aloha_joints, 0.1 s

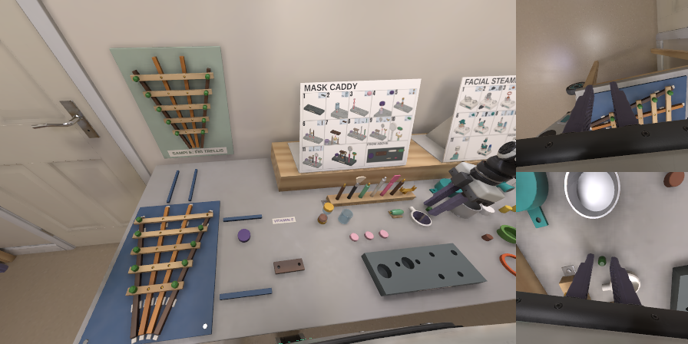R joints 64 68 -76 34 101 -79 -104, 415 -671 19, 6 14 -99, -92 39 0, 30. L joints 103 101 -90 122 -85 103 -74, 290 460 196, 0 0 -100, 100 -9 0, 30. Torso joints 352. Base. Head -7 45. Camera 151 -10 544, 70 -9 -71, -13 -99 0
[1.801, 1.765, -1.565, 2.130, -1.480, 1.792, -1.283, 0.23, 1.121, 1.184, -1.318, 0.588, 1.771, -1.377, -1.823, 0.23, 0.352, 0.000, 0.000, 0.000, -0.127, 0.784]

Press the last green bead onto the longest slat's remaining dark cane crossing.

[1.801, 1.765, -1.565, 2.130, -1.480, 1.792, -1.283, 0.23, 1.115, 1.187, -1.317, 0.596, 1.772, -1.371, -1.820, 0.23, 0.352, 0.000, 0.000, 0.000, -0.127, 0.784]
